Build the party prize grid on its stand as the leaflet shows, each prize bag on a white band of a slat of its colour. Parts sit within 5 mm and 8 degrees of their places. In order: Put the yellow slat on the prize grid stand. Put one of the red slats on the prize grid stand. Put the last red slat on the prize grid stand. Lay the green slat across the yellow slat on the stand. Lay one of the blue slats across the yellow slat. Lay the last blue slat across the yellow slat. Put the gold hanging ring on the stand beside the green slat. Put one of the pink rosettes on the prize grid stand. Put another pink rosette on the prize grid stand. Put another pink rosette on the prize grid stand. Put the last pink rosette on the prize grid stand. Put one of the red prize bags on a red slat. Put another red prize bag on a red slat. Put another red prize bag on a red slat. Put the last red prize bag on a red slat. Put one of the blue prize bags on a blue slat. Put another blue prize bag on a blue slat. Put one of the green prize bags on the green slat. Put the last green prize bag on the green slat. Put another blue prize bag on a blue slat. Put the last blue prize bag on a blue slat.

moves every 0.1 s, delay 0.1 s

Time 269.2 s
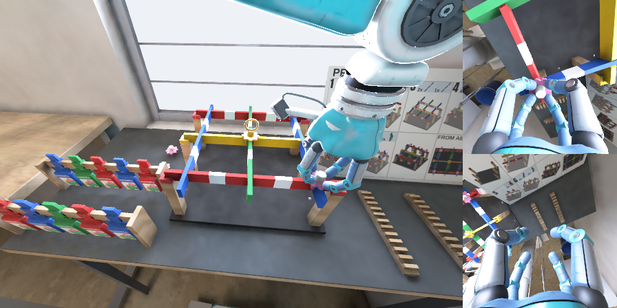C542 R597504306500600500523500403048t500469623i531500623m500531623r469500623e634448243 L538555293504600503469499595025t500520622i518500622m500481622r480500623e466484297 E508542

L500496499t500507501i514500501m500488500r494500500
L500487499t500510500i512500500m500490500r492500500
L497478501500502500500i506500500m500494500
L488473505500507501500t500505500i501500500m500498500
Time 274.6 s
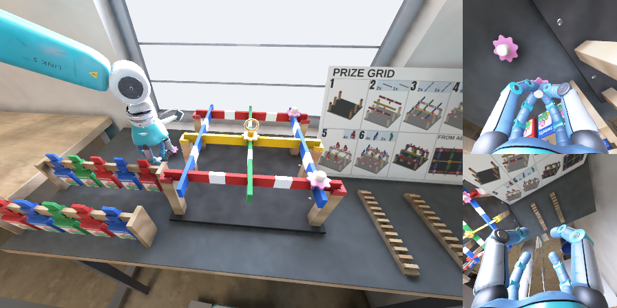C542 R597504306500600500523500403048t500469623i531500623m500531623r469500623e634448243 L451581334500600500600500498010t500510623i512500622m500486623r489500623e400489299 E508542

L511448487500501500500
L520452478500502500500
L527459469t500487492i482500489m499520488r520500488
L532466463500502500500t500489494i485500491m499518490r518500490
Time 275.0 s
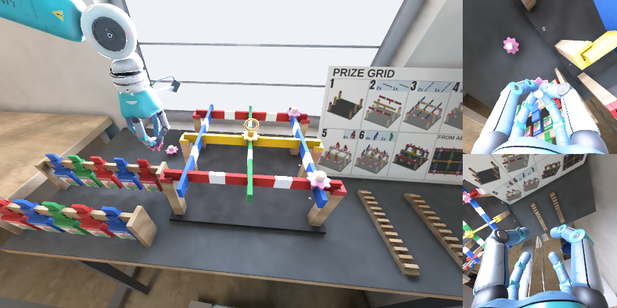C542 R597504306500600500523500403048t500469623i531500623m500531623r469500623e634448243 L455561328500600501600500496010t500510623i512500622m500486623r489500623e396477300 E508542

L534472460500502500500
L536475459500502500500m499518490e520489509
L535477460500502500500m499518490e525489510
L530483464499502500500m499518490
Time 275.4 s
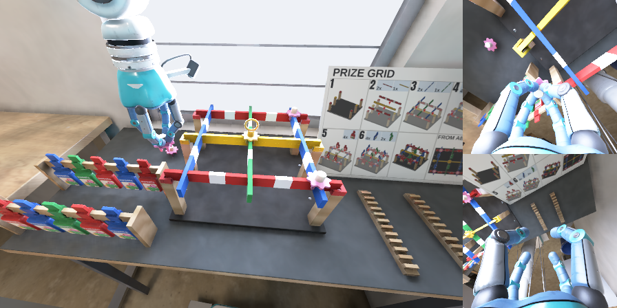C542 R597504306500600500523500403048t500469623i531500623m500531623r469500623e634448243 L469548312500600501600501493010t500510623i512500622m500486623r489500623e401471303 E508542

L524491471499502500500m499518490
L514501483
L506509493
L501509498
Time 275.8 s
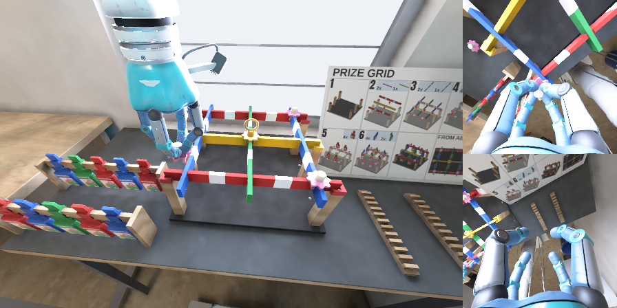C542 R597504306500600500523500403048t500469623i531500623m500531623r469500623e634448243 L479544299499600501600501490010t500510623i512500622m500486623r489500623e410470306 E508542

L500504499
hold
hold
hold
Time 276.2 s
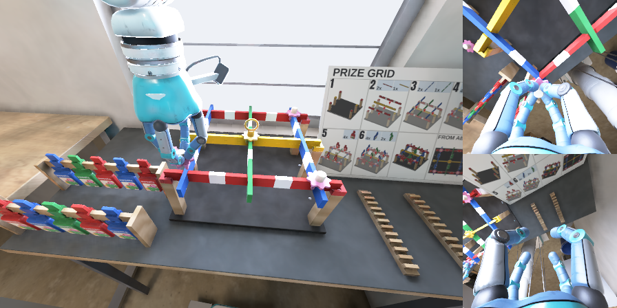C542 R597504306500600500523500403048t500469623i531500623m500531623r469500623e634448243 L480547299499600501600501491010t500510623i512500622m500486623r489500623e411472306 E508542

L500500499
L500502499
L500504499
L499505499
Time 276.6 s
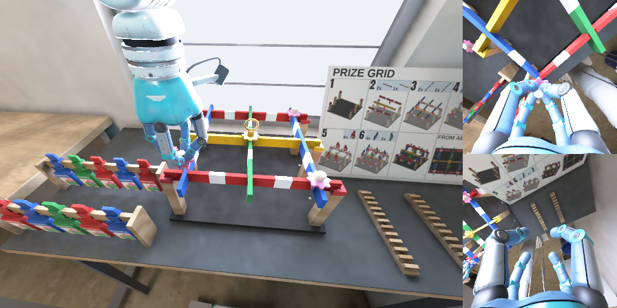C542 R597504306500600500523500403048t500469623i531500623m500531623r469500623e634448243 L480548299499600501600501491010t500510623i512500622m500486623r489500623e411473306 E508542

L499505499500500499500
L500504499
L500504499
L500504499m499518490
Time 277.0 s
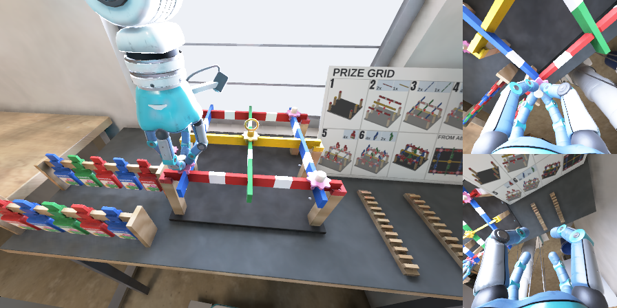C542 R597504306500600500523500403048t500469623i531500623m500531623r469500623e634448243 L480550299500600501600500491010t500510623i512500622m500486623r489500623e411474305 E508542

L500504500m499518490
L500504500m499518490
L500504499m499518490
L500505499m499518490r518499489
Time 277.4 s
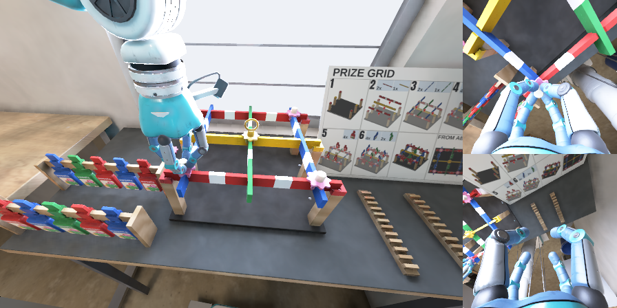C542 R597504306500600500523500403048t500469623i531500623m500531623r469500623e634448243 L480552299500600500600500491010t500510623i512500622m500486623r489500623e411476305 E508542

L500505499i485499491m499518490r518499489
L500504499i484499491m498518490r518499489
L500504499i484499491m498518490r518499490
L500499499i483499490m498519489r519499489
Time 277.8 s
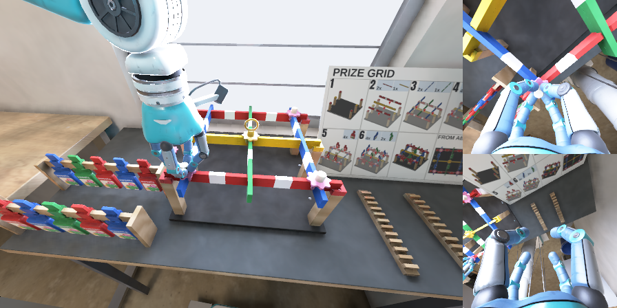C542 R597504306500600500523500403048t500469623i531500623m500531623r469500623e634448243 L480555299500600500600500491010t500510623i512500622m500486623r489500623e411477305 E508542

Lt500487492i481499488m498522487r521499487
Li481499488m498521487r521499487
Li481499488m498521487
Li481499489m498521488r521499487
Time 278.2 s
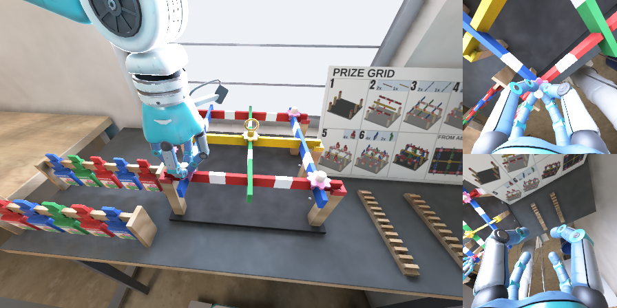C542 R597504306500600500523500403048t500469623i531500623m500531623r469500623e634448243 L480555299500600500600500491010t500510623i512500622m500486623r489500623e411477305 E508542

Li481499489m498521488r521499487
Lt500488493i482499489m498521488r520499488
L499499499t500494497i491500495m499510495r510500495
L499500499t500501500i500500499m500500501r500500501
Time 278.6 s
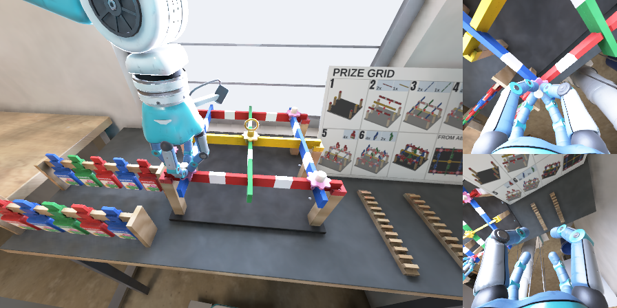C542 R597504306500600500523500403048t500469623i531500623m500531623r469500623e634448243 L480555299500600500600500491010t500510623i512500622m500486623r489500623e411477305 E508542

Lt500502500i501500500m500498500r498500500
L500499499t500503500i502500500m500497500r497500500
Lt500503500i503500500m500496500r496500500
Lt500509500i509500500m500492500r491500500
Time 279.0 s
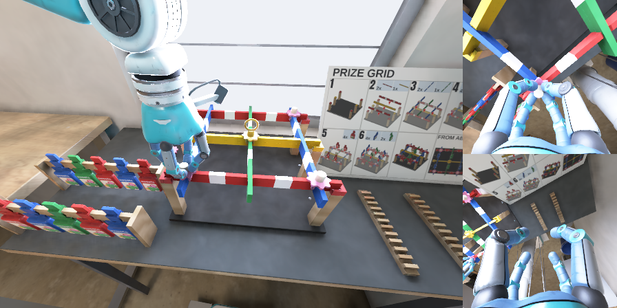C542 R597504306500600500523500403048t500469623i531500623m500531623r469500623e634448243 L480555299500600500600500491015t500512623i514500623m500484623r487500623e411477305 E508542

Li508500500m500491499r490500499
Lt500506500i505500501m500491500
Lt500502500i501500501m500499500r498500500
L500493500t500509500i508500500m500494500r493500500
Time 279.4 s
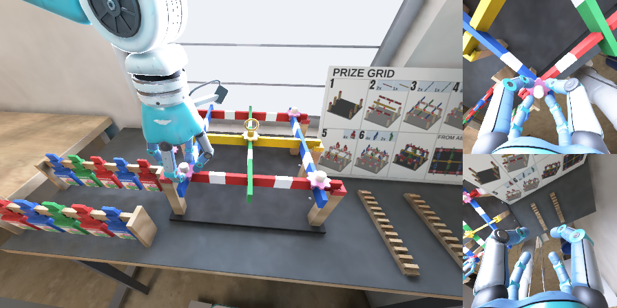C542 R597504306500600500523500403048t500469623i531500623m500531623r469500623e634448243 L480555299500600500600500491031t500521623i521500623m500476623r478500623e411477305 E508542

L500485500t500510500i509500500m500494500r492500501
L497477504501497500500
L493474512500492500500i505500500
L485481526500485500500r498500500
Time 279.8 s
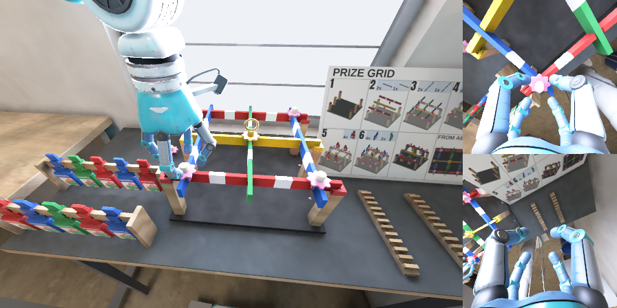C542 R597504306500600500523500403048t500469623i531500623m500531623r469500623e634448243 L479549300500600501600500492046t500530623i529500623m500470623r471500623e410474305 E508542

L476495541500477500500
L471504549500472500500
L470506551500470500500
L471505551500470500500
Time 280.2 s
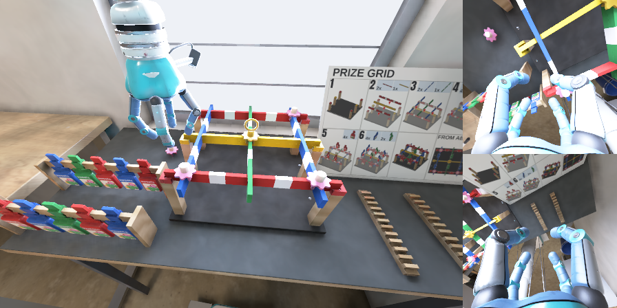C542 R597504306500600500523500403048t500469623i531500623m500531623r469500623e634448243 L471546316500600501597500523048t500531623i531500623m500469623r469500623e402472303 E508542

L470505551500470500500
L471510549501471500500
L473518546501473501500
L477530538500477501500
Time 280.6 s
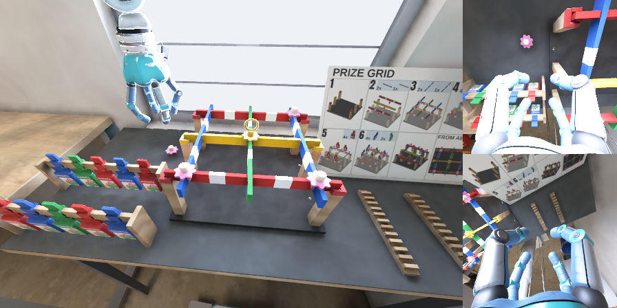C542 R597504306500600500523500403048t500469623i531500623m500531623r469500623e634448243 L458550339500600500577500564048t500531623i531500623m500469623r469500623e400474302 E508542

L482541529501482500500
L489546518501489500500
L494543508
L498534502501499501500
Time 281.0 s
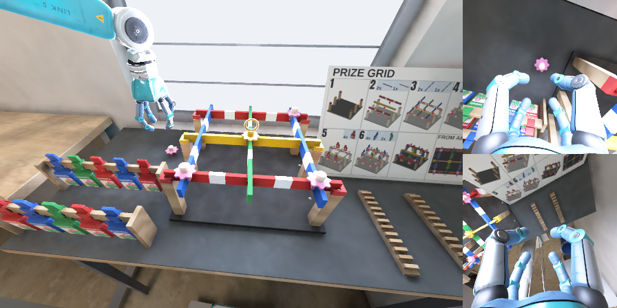C542 R597504306500600500523500403048t500469623i531500623m500531623r469500623e634448243 L451566352500600499557501582049t500531623i531500623m500469623r469500623e406486302 E508542

L499523499
L500512499
L499505499
hold
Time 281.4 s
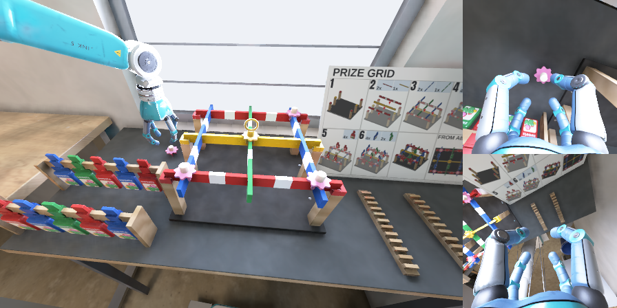C542 R597504306500600500523500403048t500469623i531500623m500531623r469500623e634448243 L451578353499600500556501583049t500531623i531500623m500469623r469500623e411493302 E508542

hold
hold
Lt500499500i499500500m500501500r501500500
L502501500t500495500i495500500m500505500r505500500
L503504500500501499500
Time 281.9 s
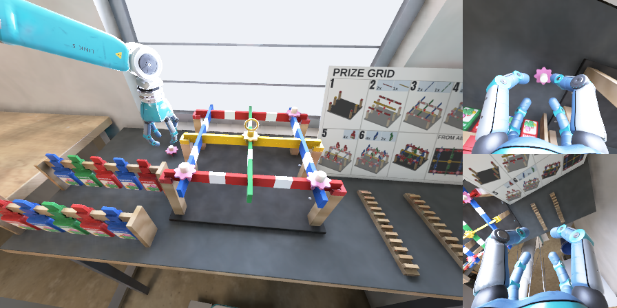C542 R597504306500600500523500403048t500469623i531500623m500531623r469500623e634448243 L451578353499600500556500583048t500530623i531500623m500469623r470500623e411493302 E508542

L504508500t500495500i495500500m500505500r505500500
L503510501500501500500t500495500i495500500m500505500r505500500
L502512500500501500500t500495500i495500500m500505500r505500500
L501512500t500495500i495500500m500505500r505500500
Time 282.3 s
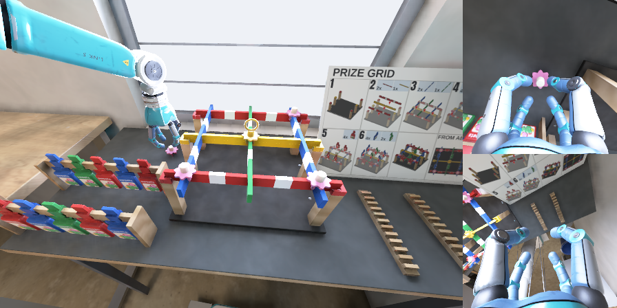C542 R597504306500600500523500403048t500469623i531500623m500531623r469500623e634448243 L452583354500600500557500582035t500524623i524500623m500475623r476500623e414496302 E508542

L501510499t500495500i495500500m500505500r505500500
L500508499t500495500i495500500m500505500r506500500
L500506499t500495500i495500500m500505500r506500500
L499504499t500495500i495500500m500505500r506500500
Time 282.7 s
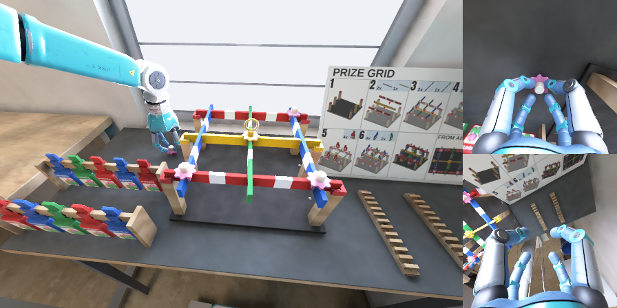C542 R597504306500600500523500403048t500469623i531500623m500531623r469500623e634448243 L453588354500600500557500582023t500517623i519500623m500481623r482500624e417499301 E508542

Lt500495500i495500500m500505500r506500500
Lt500495500i495500500m500505500r506500500
Lt500495500i494500500m500505500r506500500
Lt500500499i499500500m500501500
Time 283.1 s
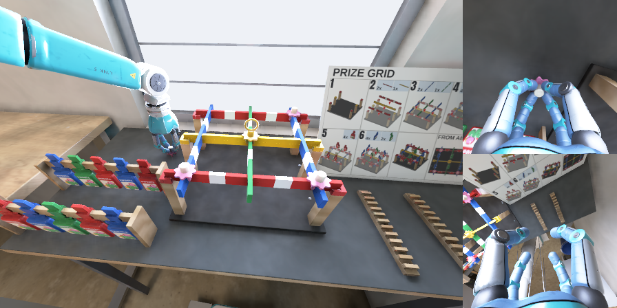C542 R597504306500600500523500403048t500469623i531500623m500531623r469500623e634448243 L452589354500600500557500582013t500512624i514500624m500486624r487500624e418500301 E508542

L500499500t500494496i490500494m500510494r510500494
Lt500488492i481500488m500519488r519500487
Lt500483490i475500483m500525483r524500482
Li476500484m500523485r523500484
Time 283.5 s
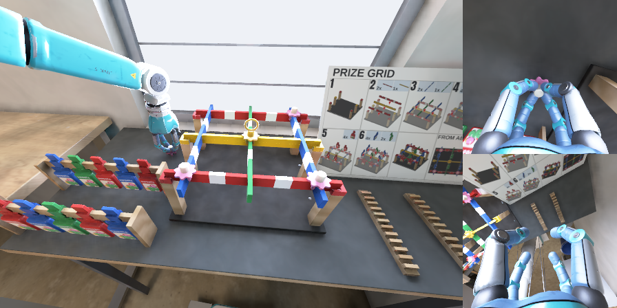C542 R597504306500600500523500403048t500469623i531500623m500531623r469500623e634448243 L452589354500600500557500582010t500511622i513500623m500487623r490500623e418500300 E508542

L500497499t500485491
L500490499r522500485
L500480500
L500468500
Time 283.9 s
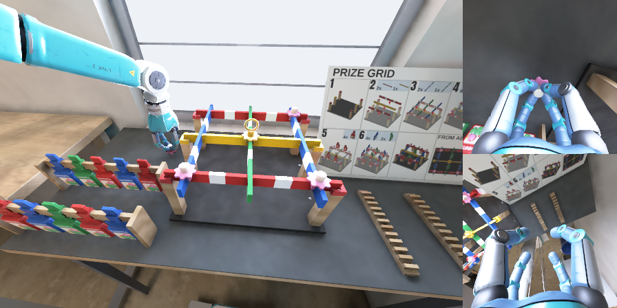C542 R597504306500600500523500403048t500469623i531500623m500531623r469500623e634448243 L453586354500600500557500582009t500510622i513500623m500487623r490500623e417499301 E508542

L501457499500501500500
L504448500500503500500
L509443501500507499500
L517443502500515499500
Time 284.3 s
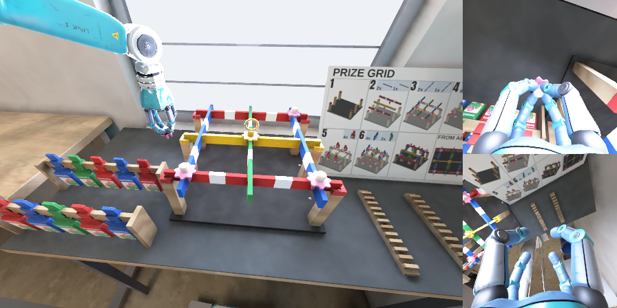C542 R597504306500600500523500403048t500469623i531500623m500531623r469500623e634448243 L454567354500600500560500580009t500510622i513500623m500487623r490500623e410488303 E508542

L526446503500524500500
L537454505500533500500
L545462506500541500500
L548468506500544500500
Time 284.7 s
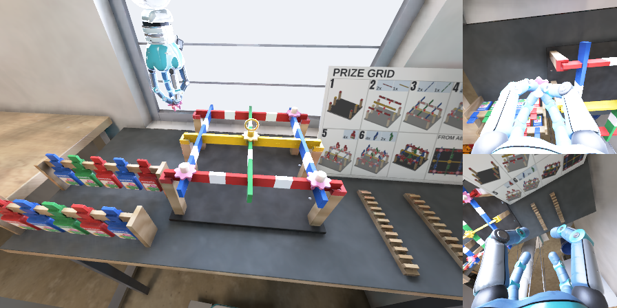C542 R597504306500600500523500403048t500469623i531500623m500531623r469500623e634448243 L466546356501600501587499549009t500510622i513500623m500487623r490500623e413477306 E508542

L545475506500542500500
L535495504500533500500
L523514502501523500500
L511520501501512499500t500486492m501523485
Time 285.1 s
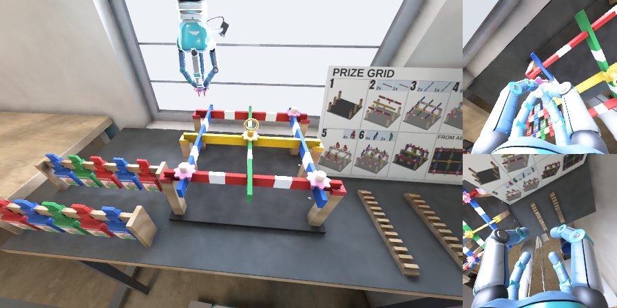C542 R597504306500600500523500403048t500469623i531500623m500531623r469500623e634448243 L484540358501600500600499496009t500510622i513500623m500487623r490500623e431474308 E508542

L503516500
L500509499500500500500m501523485
L500503499m501523485
Lm501523485
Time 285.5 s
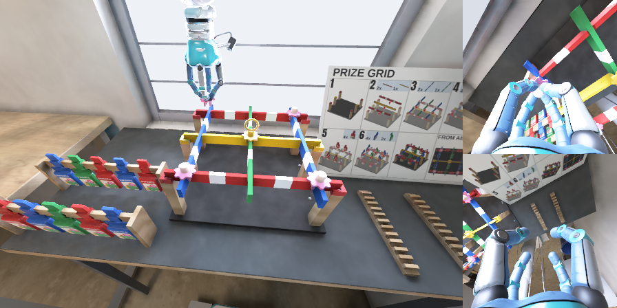C542 R597504306500600500523500403048t500469623i531500623m500531623r469500623e634448243 L486547358501600501599499489009t500510622i513500623m500487623r490500623e435479307 E508542

L499499499m501523485
Lm501523485
Li476499484m502523485
Lm502523485
Lm502523485
L500499499m502523485
L501501499m502523485
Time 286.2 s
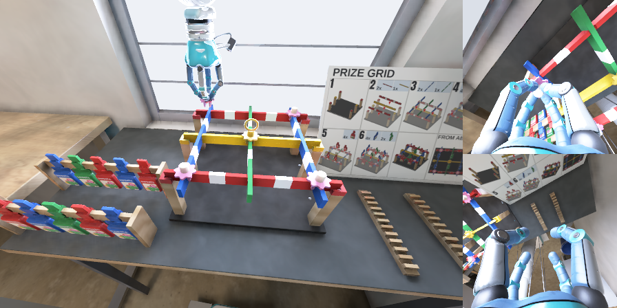C542 R597504306500600500523500403048t500469623i531500623m500531623r469500623e634448243 L486547358501600501599499490009t500510622i513500623m500487623r490500623e435479307 E508542

L501503499m502523485
L501504500500499499500m502523485
L502504500i475499484m502523485r522499486
L502504499i475499484m502523485r522499486
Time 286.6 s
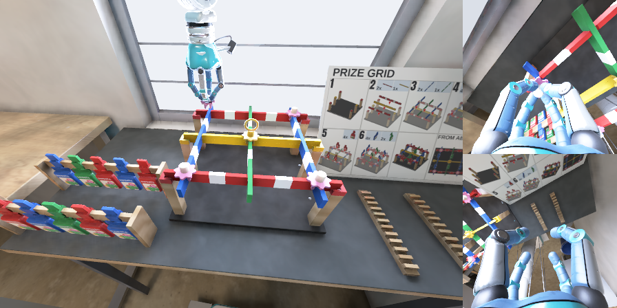C542 R597504306500600500523500403048t500469623i531500623m500531623r469500623e634448243 L486548359502600500599498490009t500510622i513500623m500487623r490500623e436480307 E508542

L501504499t501486492i475499484m502524485r522499486
L500504499t501486492i476499484m502524485
L499504499t501486492i476499484m502523485r522499485
L499504499i476499484m502523485
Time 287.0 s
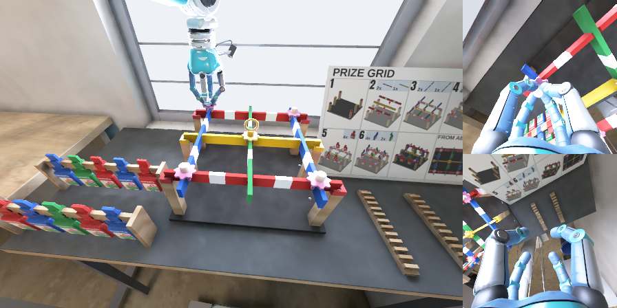C542 R597504306500600500523500403048t500469623i531500623m500531623r469500623e634448243 L487551359502600500600498490009t500510622i513500623m500487623r490500623e437481306 E508542

L500504499i475499484m502523485
L500504499i475499484m502523485
L500504499i475499484m502523485
L500504499t501486492i475499484m502523485
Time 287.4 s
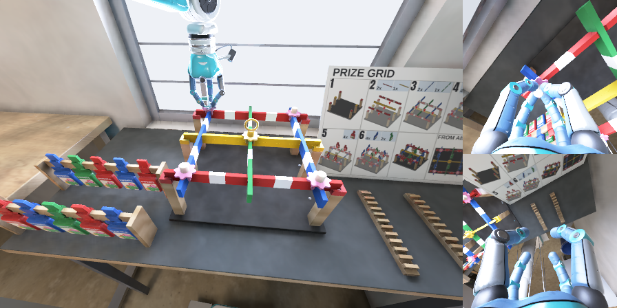C542 R597504306500600500523500403048t500469623i531500623m500531623r469500623e634448243 L486553359502600500600498491009t500510622i513500623m500487623r490500623e438483306 E508542

L500503499t501486492i475499484m503523485
Lt501486491i475499483m503523485r522499485
Lt501486491i475499483m503523485r522499485
Lt501486491i475499483m503523485r522499485
Lt501486492i476499484m503523486r522499486
L500501499t500492496i486499492m502514493r513499493
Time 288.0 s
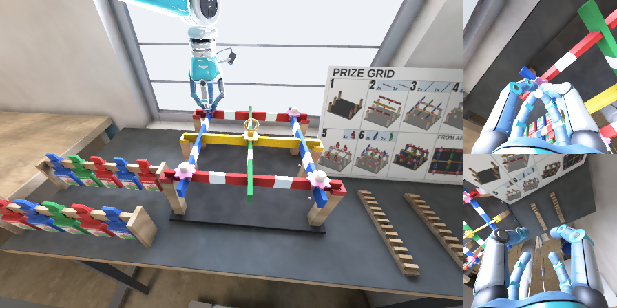C542 R597504306500600500523500403048t500469623i531500623m500531623r469500623e634448243 L487555359502600501600498490009t500510622i513500623m500487623r490500623e438484306 E508542

Lt500499500i498500500m500502500r501500500
Lt500501500i501500500m500499500r499500500
Lt500503500i502500500m500498500r498500500
Lt500504499i503500499m500497499r497500499
Lt500507500i507500500m500493500r491500500
Lt500508500i509500500m500490500r488500500
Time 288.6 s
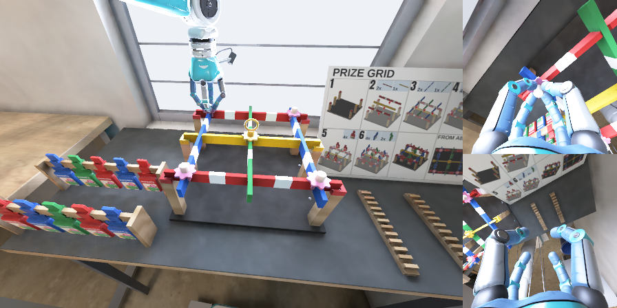C542 R597504306500600500523500403048t500469623i531500623m500531623r469500623e634448243 L487555359502600501600498490015t500513622i515500623m500485622r488500623e438484306 E508542

Lt500506501i510500501m500489501r487500501
Lt500505501i509500501m500491501r489500501
R498499500 L499495499t500508500i513500500m500486501r486500500
R493500501 L499487499t500510500i516500500m500483501r490500500
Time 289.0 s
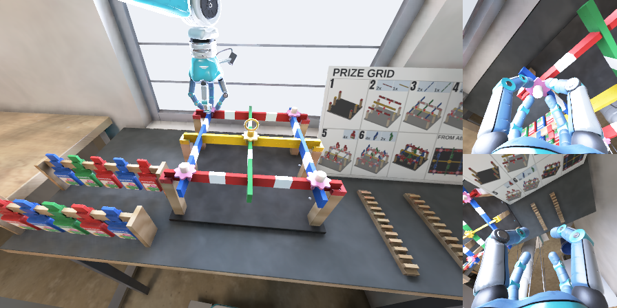C542 R597504306500600500523500403048t500469623i531500623m500531623r469500623e634448243 L487555359502600501600498490030t500521623i523500622m500477622r476500623e438484306 E508542

R488501502500501500500 L497476497i507500500m500490500r496500500
R482502503 L492467490i500500501m500500501
R477504504500502500500 L483465480t500501500m500504500
R473505505500502500500 L473469470i497500500m500505500
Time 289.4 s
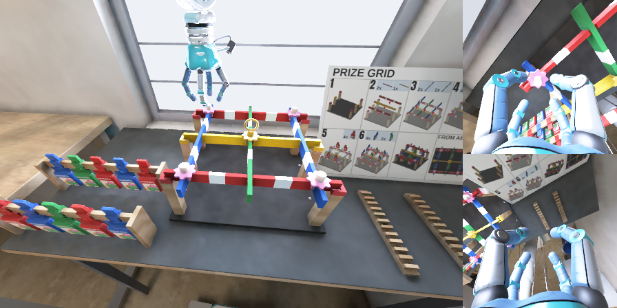C542 R592505307500600500522500402048t500469623i531500623m500531623r469500623e632448246 L485546357502600501600498490053t500531623i534500623m500464623r468500623e432478307 E508542

R470506506500502500500 L466474463m500503500e444474494
R466507507500502500500 L464474459499500501500e447475490
R463507508500503500500 L464473457
R462508508500503500500 L463475456
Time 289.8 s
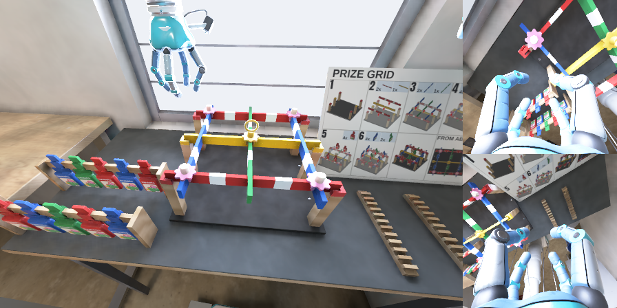C542 R579508311500600500519500402048t500469623i531500623m500531623r469500623e627450255 L471534342502600501600499490049t500531623i531500623m500469623r469500623e409468305 E508542

R462506509501503500500 L462473456
R466507507 L462473456
R470506506500502500500 L464474458499500501500
R475505505 L468477462
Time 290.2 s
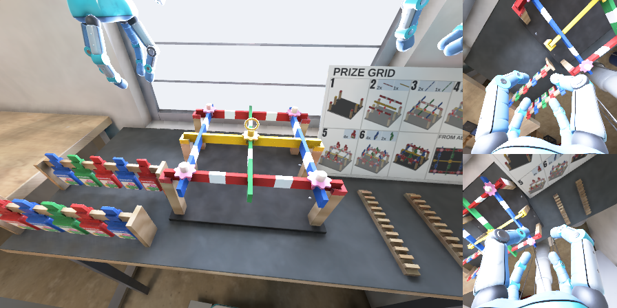C542 R563512315500600500515500401048t500469623i531500623m500531623r469500623e618452266 L455523324501600501600499490048t500531623i531500623m500469623r469500623e388459295 E508542

R480503504500501500500e486500511 L473480469
R486502503500501500500e489499508 L480485477
R491501502 L488490485
R496500500 L495495493
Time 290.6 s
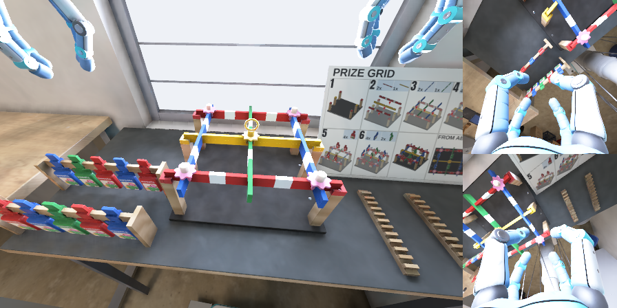C542 R554514317501600500513500401048t500469623i531500623m500531623r469500623e611452272 L442516311500600501600500491048t500531623i531500623m500469623r469500623e375453284 E508542

L499498498
L500499499
hold
B499500499
